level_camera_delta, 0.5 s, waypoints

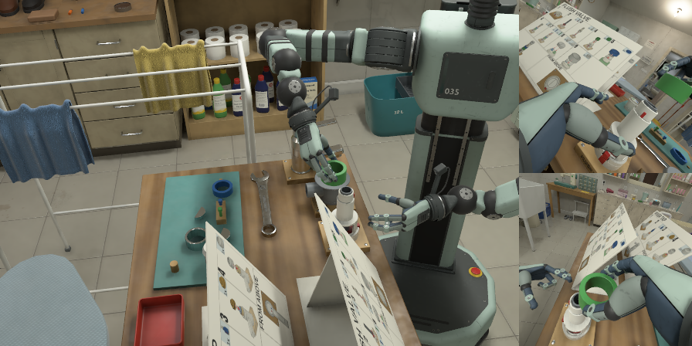R 128 725 921, 56 82 -13, -22 0 -97, 53, tips 12 8 105, 19 75 107, 6 72 106, -8 36 47. L 234 827 886, -91 9 40, 41 0 91, 78, tips 13 7 104, 20 -82 107, 5 -86 105, -8 -34 56. Base. Camera 950, -3 62 78, 100 6 0

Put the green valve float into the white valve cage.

R529520495500492500485t501515498i500500500m500486498r500499501 L500500500500500500501t500500500i500496499m500500500r500500500 B500500500
